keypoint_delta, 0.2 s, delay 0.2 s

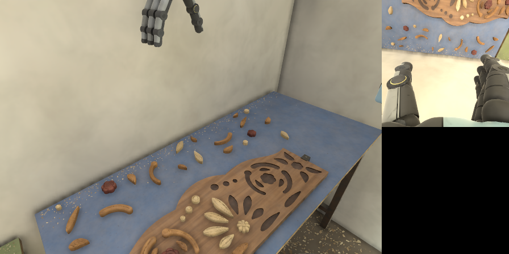R -48 144 713, 0 100 0, -73 0 -69, 152, tips 0 -92 176, 30 90 178, 0 90 178, -30 90 178. Base. Camera 661, -2 56 83, 100 4 0

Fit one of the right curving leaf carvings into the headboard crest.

R499500499500500500500501499 B517502616
